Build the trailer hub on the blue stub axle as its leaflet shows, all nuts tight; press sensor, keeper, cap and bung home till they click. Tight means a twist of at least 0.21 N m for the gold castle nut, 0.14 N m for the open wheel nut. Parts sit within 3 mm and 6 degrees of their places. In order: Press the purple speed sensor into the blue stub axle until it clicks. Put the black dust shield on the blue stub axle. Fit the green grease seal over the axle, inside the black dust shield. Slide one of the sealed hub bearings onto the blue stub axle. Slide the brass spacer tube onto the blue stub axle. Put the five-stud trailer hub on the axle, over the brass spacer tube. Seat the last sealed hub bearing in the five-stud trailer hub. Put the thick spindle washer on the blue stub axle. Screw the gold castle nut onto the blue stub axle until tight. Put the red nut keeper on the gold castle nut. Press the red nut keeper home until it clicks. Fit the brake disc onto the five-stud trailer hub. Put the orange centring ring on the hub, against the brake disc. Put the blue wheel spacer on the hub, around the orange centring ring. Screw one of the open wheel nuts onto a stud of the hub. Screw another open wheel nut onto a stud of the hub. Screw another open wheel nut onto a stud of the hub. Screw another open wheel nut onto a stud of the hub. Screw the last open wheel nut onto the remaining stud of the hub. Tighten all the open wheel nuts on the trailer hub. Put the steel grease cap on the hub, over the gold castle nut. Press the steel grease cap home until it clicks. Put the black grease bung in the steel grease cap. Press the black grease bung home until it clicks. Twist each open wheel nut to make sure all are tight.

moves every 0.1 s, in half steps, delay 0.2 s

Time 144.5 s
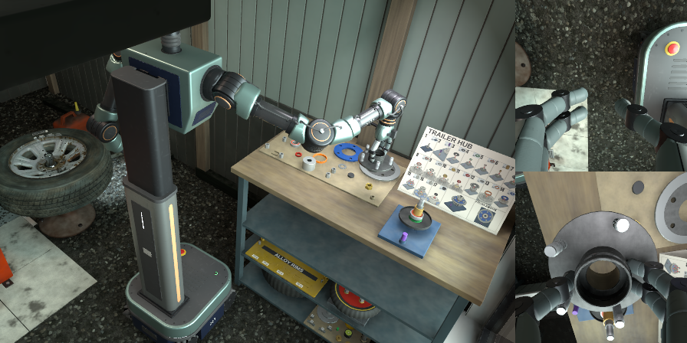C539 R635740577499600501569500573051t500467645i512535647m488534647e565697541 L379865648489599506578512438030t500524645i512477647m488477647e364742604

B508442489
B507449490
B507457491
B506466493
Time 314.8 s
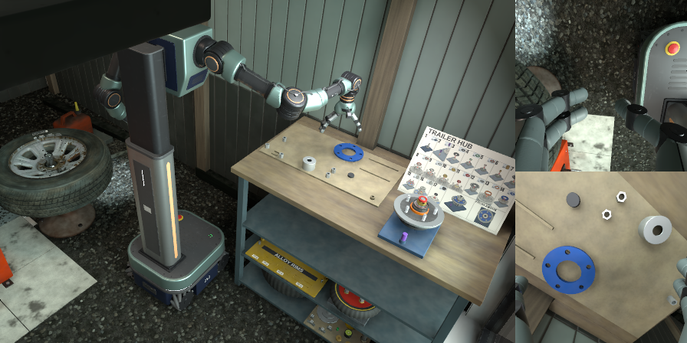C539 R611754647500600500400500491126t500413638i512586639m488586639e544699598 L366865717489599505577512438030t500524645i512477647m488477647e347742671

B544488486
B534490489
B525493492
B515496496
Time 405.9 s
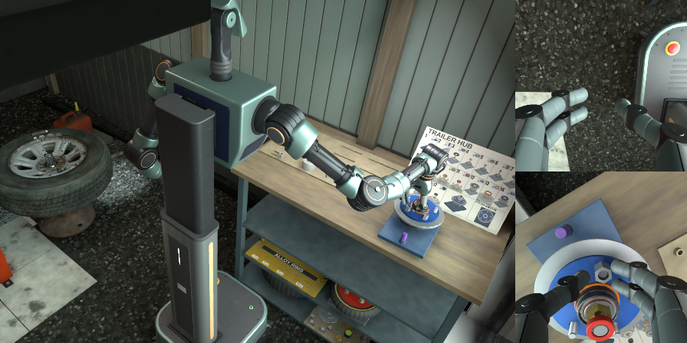C539 R659765539496600508454491588023t500479645i512519646m488519646e597712489 L426865607489599506573512433030t500524645i512477647m488477647e407742565

R496510501500494500500t500504500i500496500
R498502500500498500500t500504500i500496500m500501500
R498498498500506500500t500504500
R498498498500520500500t500504500i500496500
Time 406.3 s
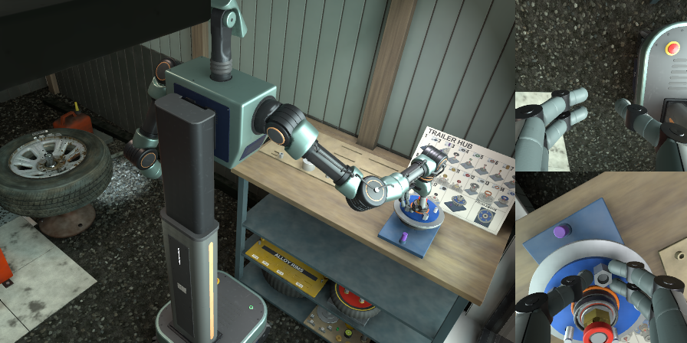C539 R659767539495600507451491587016t500483645i512515646m488517646e597713490 L426865607489599506573512433030t500524645i512477647m488477647e407742565

R495498497500554500500t500499500i500496500
R494498499500588500500i500496500
R494498499500606498500i500495500
R496496499500610498500i500495500
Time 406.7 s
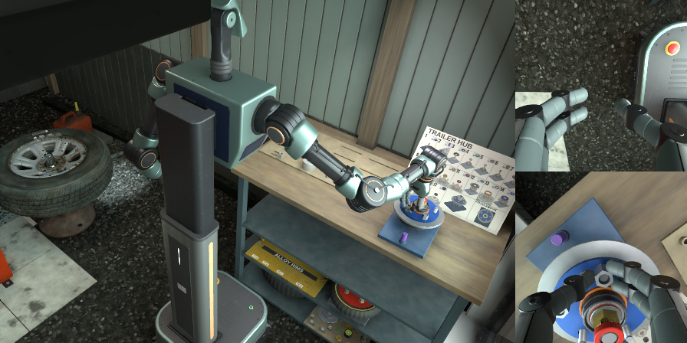C539 R659767539497600508476491597014t500484645i512513647m488518646e596712488 L426865607489599506573512433030t500524645i512477647m488477647e407742565

R498498498500608500500i500494500
R498500500500612500500i500494499
R500500500500610500500t500501500i500498499m500499500
R500500498500614500500t500505498i500497498m500496499
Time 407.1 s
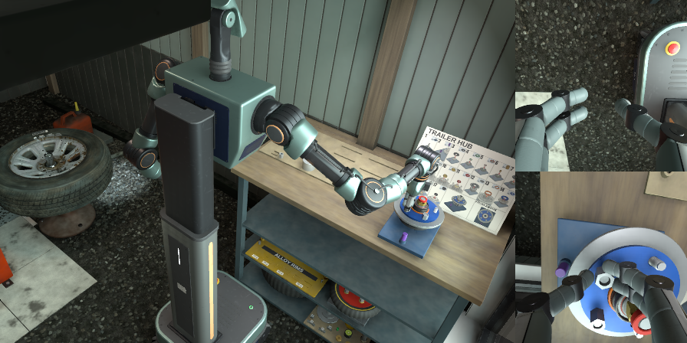C539 R658767540504600508551491586013t500484645i512509647m488519646e595711484 L425865607490599506573512433030t500524645i512477647m488477647e407742565

R500498498500616500500t500509497i500495497m500492498
R503500495498620500500t500509496i500494497m500491497
R502500498498618500500t500508497i500494498m500491497
R500500498498618500500m500491497
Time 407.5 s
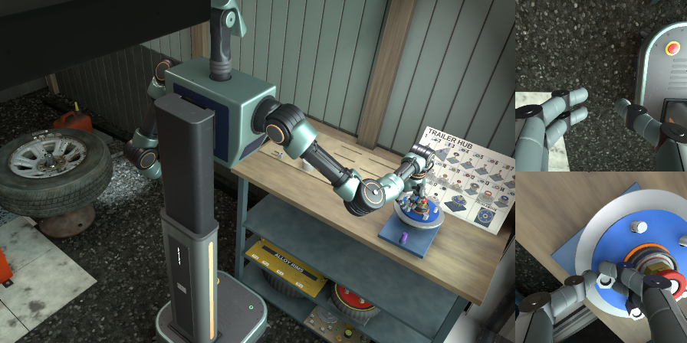C539 R658767540509600503597491522008t500487644i512505645m488518647e595713484 L425865608490599506573512433030t500524645i512477647m488477647e407742565

R500498498500616500500i500497499
R497498497500616500500i500499500m500490497
R497498497498616502500
R497498497498616502500
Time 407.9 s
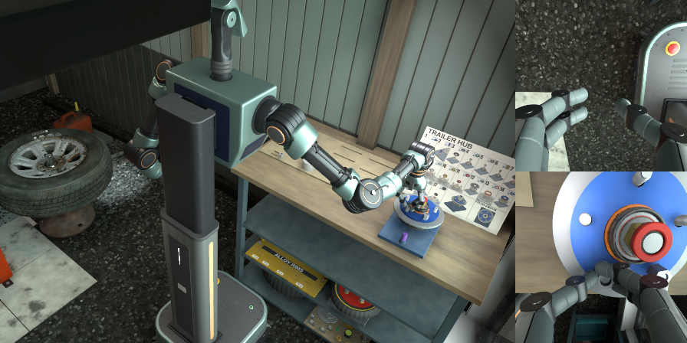C539 R659767541508600496581491442004t500488644i512502644m488518646e595716490 L426865608489599506573512433030t500524645i512477647m488477647e407742565

R495500497498618500500
R495498495500616500500
R493498495500614502500
R491498498500616502500
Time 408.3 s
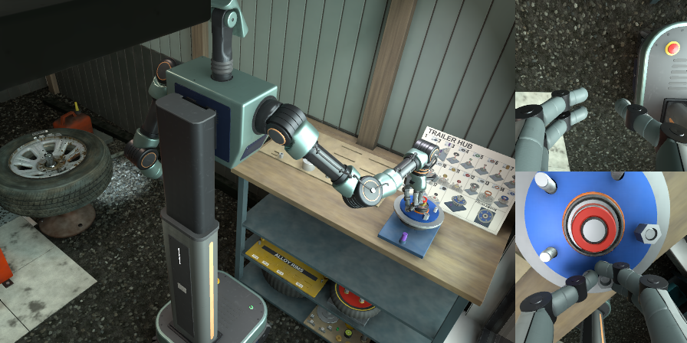C539 R660767541502600491512491401004t500488644i512501644m488518647e596718497 L426865607489599506573512433030t500524645i512477647m488477647e407742565

R490498500498584502500t500508497
R490498500498540502500
hold
Ri500502501
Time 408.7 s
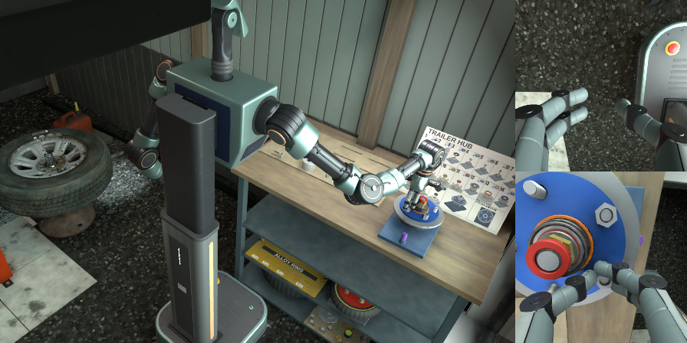C539 R661767540496600492447491416004t500488644i512501644m488517646e597717500 L426865607489599506573512433030t500524645i512477647m488477647e407742565

hold
R488498501t500504499i500501501m500496499
R486498501500498500500t500499500i500501500m500501500
R484492501500482500500t500498500i500502500m500502500
R484486503500460502500t500497500i500504500m500503500
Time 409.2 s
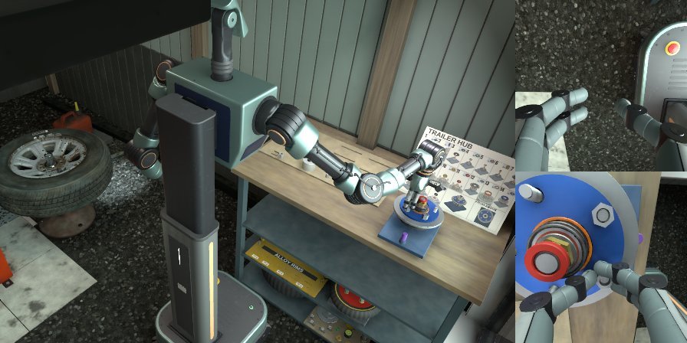C539 R661767540496600492446491416005t500487644i512501644m488517647e597717500 L426865607489599506573512433030t500524645i512477647m488477647e407742565

R486484503500432502500t500497499i500506500m500504500
R487488505500406502500t500496500i500516502m500504500
R489494504500392502500t500496500i500519502m500501500
R488496503500388502500t500498501i500519502m500498500
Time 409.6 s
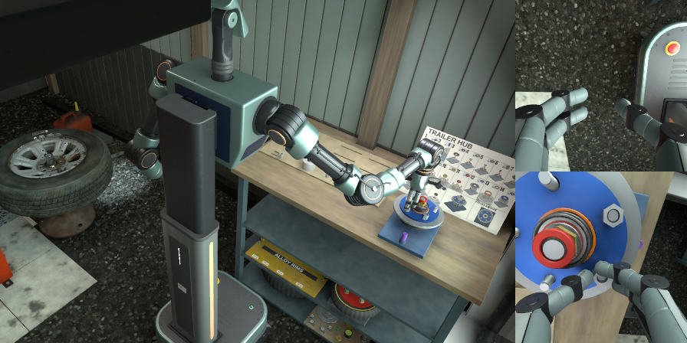C539 R660766540498600492469491405012t500483645i512503644m488520647e597717499 L426865607489599506573512433030t500524645i512477647m488477647e407742565

R494496499500386500500i500510501
R495500495500388500500i500501501
R497498495502392500500i500497500
R497498495500388500500
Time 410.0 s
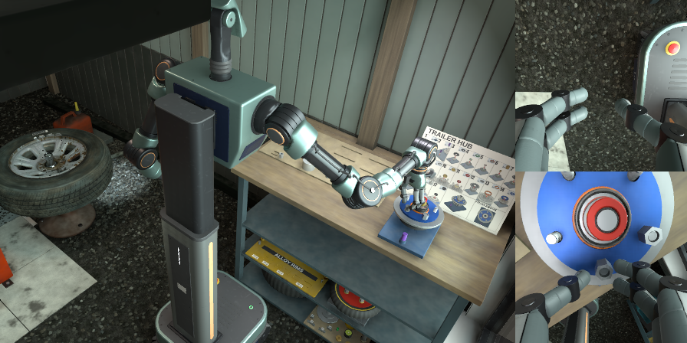C539 R658765541504600492546491412025t500480645i512523646m488520647e595717495 L425865608490599506573512433030t500524645i512477647m488477647e407742565

R495496497500390500500i500498500
R495498497500390500500
R497496497500388500500
R499498496500388500500
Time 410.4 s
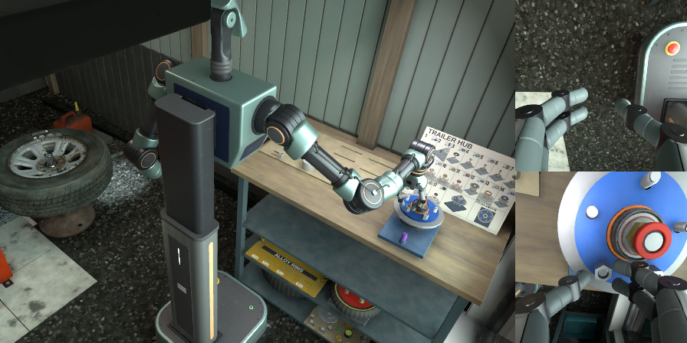C539 R658765540509600497595491470023t500480646i512520646m488519647e595715488 L426865607489599506573512433030t500524645i512477647m488477647e407742565

R499498496500390502500
R499498496500390502500
R501498496500390500500
R502496498502390500500
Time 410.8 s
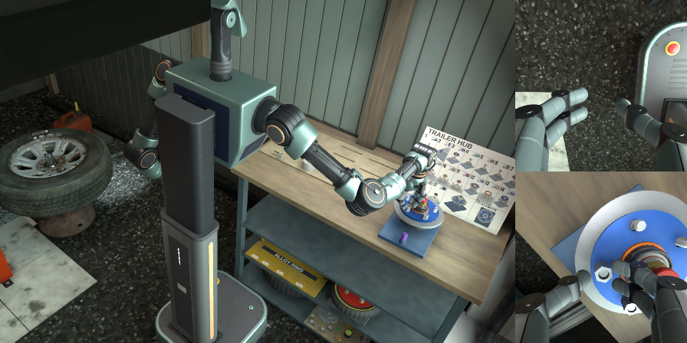C539 R658765539507600504587491548023t500480646i512520646m488519647e595711484 L426865607490599506573512433030t500524645i512477647m488477647e407742565

R502496500502388500500
R502498500500388500500
R500498500500390498500
R500498502500392498500
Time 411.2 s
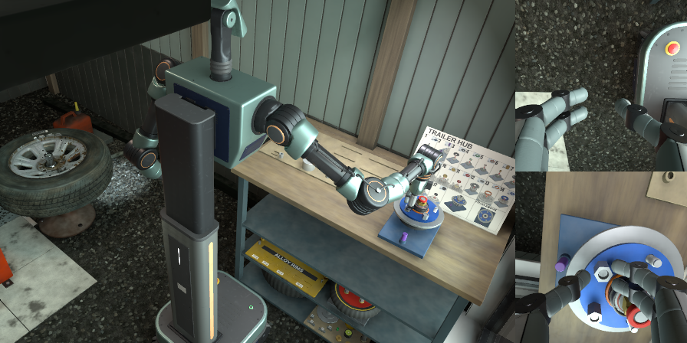C539 R659765539502600509527491596022t500480646i512520646m488519646e596710484 L426865607489599506573512433030t500524645i512477647m488477647e407742565

R500498500500422500500
R498498500500462500500
hold
hold
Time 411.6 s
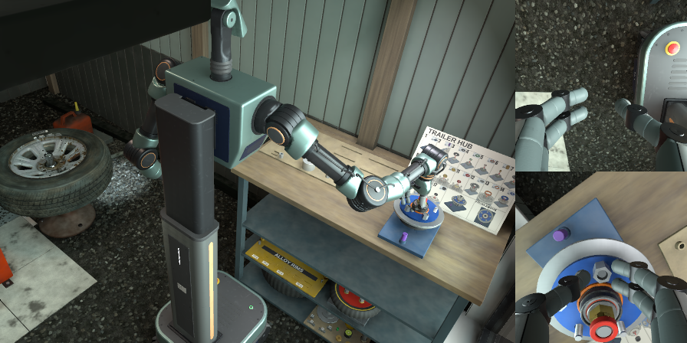C539 R659766539496600508457491590022t500480646i512520646m488519646e597712489 L426865607489599506573512433030t500524645i512477647m488477647e407742565

R498500498500524500500t500502500i500499500m500499500
R496504499500548500500t500505500i500495500m500495500
R495508497500560500500t500505500
R495508497500558500500t500505500i500495500m500495500
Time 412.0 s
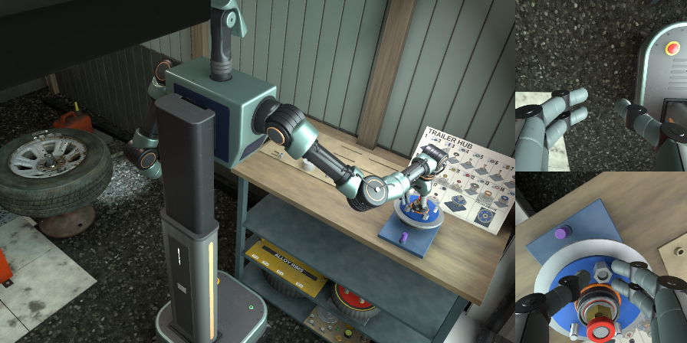C539 R659766539496600508459491591022t500480646i512519646m488519647e597712488 L426865607489599506573512433030t500524645i512477647m488477647e407742565

R496504499500536500500t500505500i500495500m500500499
R496500499500514500500t500505500i500495500m500500499
R498498498500508500500t500503498i500498499m500495498
R498498498500518500500t500506497i500496498m500491498
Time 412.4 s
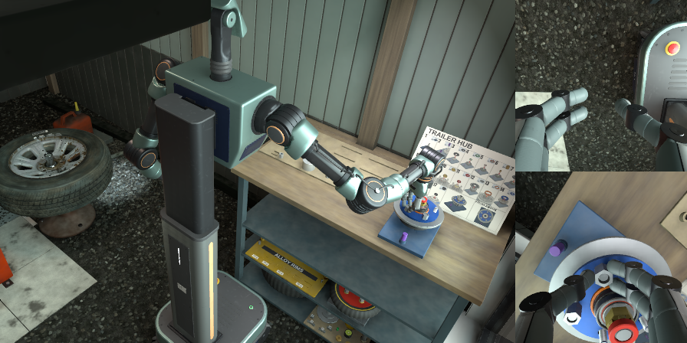C539 R659767539499600509495491599013t500486646i512514647m488517647e596712486 L426865607489599506573512433030t500524645i512477647m488477647e407742565

R496498501500552500500
R494498501500586498500t500507497i500495498m500492498
R494498499500604498500
R494496501500610500500
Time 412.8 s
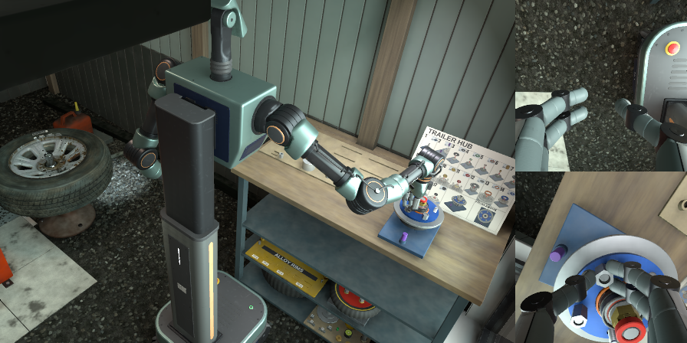C539 R659768539500600509513491599010t500487645i512513646m488516647e596711485 L426865607489599506573512433030t500524645i512477647m488477647e407742565

R494498501500612502500
R495498503500614500500t500507497i500494498m500492497
R497498503500614500500t500506498i500495498m500493498
R497496503500612500500t500507497i500494498m500492498
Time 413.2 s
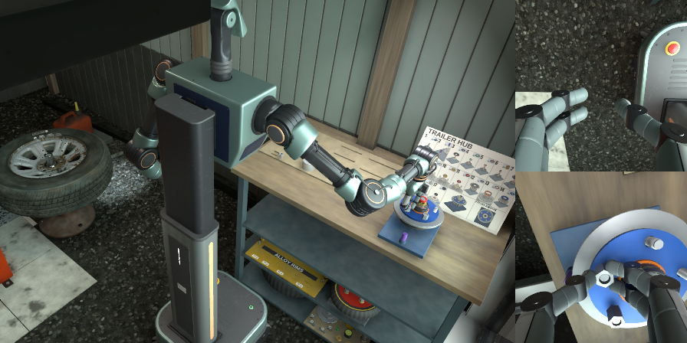C539 R658768539507600506578491562010t500487645i512513646m488515647e595711483 L426865607489599506573512433030t500524645i512477647m488477647e407742565

R496496501500614500500t500506498i500495498m500493498
R498498500500616500500t500507497
R498498500500616500500t500508496i500494497m500492497
R498498500500614500500t500510496i500493497m500491497
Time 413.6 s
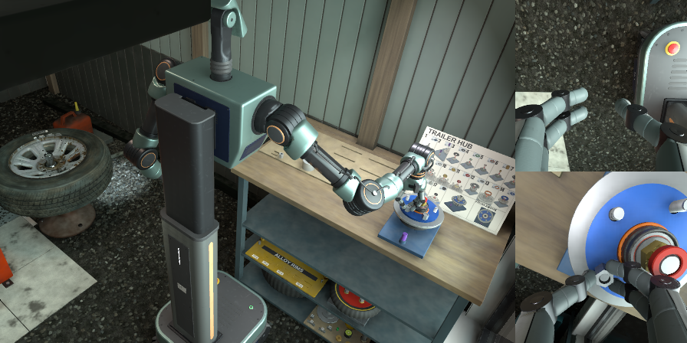C539 R658768540509600499599491486010t500487645i512513646m488515647e594715487 L426865607489599506573512433030t500524645i512477647m488477647e407742565

R498498500500614500500
R500496500500612500500
R500496498498612500500m500492497
R500496498498616500500
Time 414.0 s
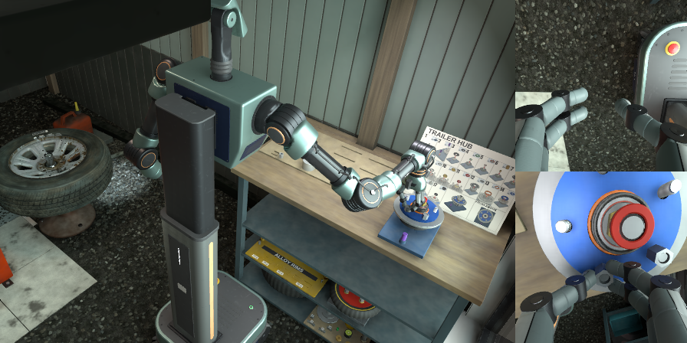C539 R659768541505600493556492418009t500487645i512513646m488514647e595717494 L426865608489599506573512433030t500524645i512477647m488477647e407742565

R498498498500614500500
R497496497500610500500
R497496497500576500500
R496496499500534500500
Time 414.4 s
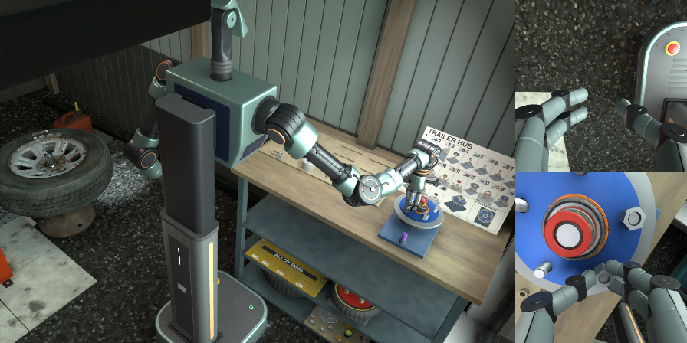C539 R660768541498600491478491403009t500487645i512513646m488514646e596718499 L426865608489599506573512433030t500524645i512477647m488477647e407742565

hold
hold
R493496497t500509496i500495498m500494498
R491494498500496500500t500504498i500498499m500497499
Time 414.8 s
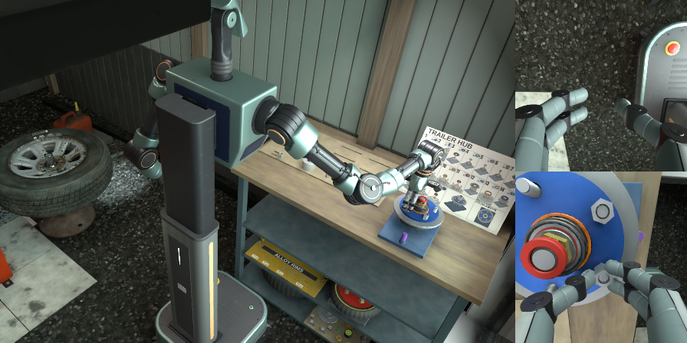C539 R660768540496600493446491416009t500487645i512512646m488514646e597717500 L426865607489599506573512433030t500524645i512477647m488477647e407742565

R491488498500476500500t500499500i500501500m500501500
R492482500500452500500t500499500i500502500m500502500
R492482500500424500500t500498500i500503500m500504500
R494490501500402500500t500497500i500504500m500505500
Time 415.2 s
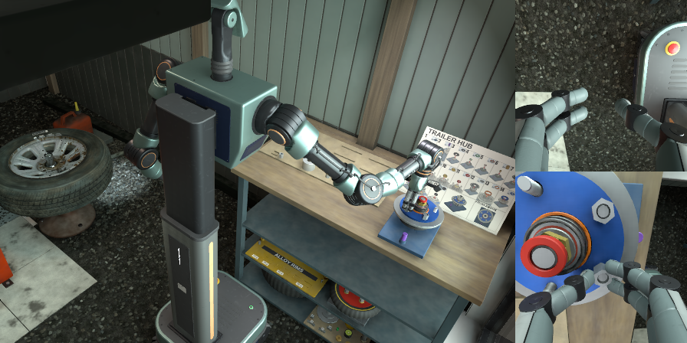C539 R660768540496600492451491413011t500485646i512513646m488514646e597717499 L426865607489599506573512433030t500524645i512477647m488477647e407742565

R496496501500390500500t500497499i500503500m500503500
R496498499500388500500i500502500m500502500
R495498497500390500500t500498500i500502500
R495498497500390500500
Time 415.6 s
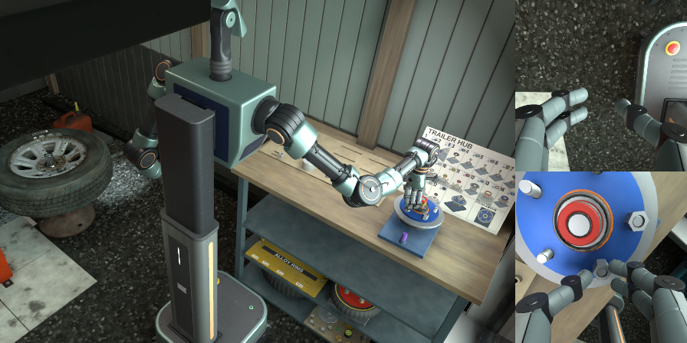C539 R659765540502600491514491401019t500481646i512517646m488519646e596717497 L425865607490599506573512433030t500524645i512477647m488477647e407742565

R493498497500390500500
R495496495500388500500i500501501
R495496497500390502500
R497496497500392502500
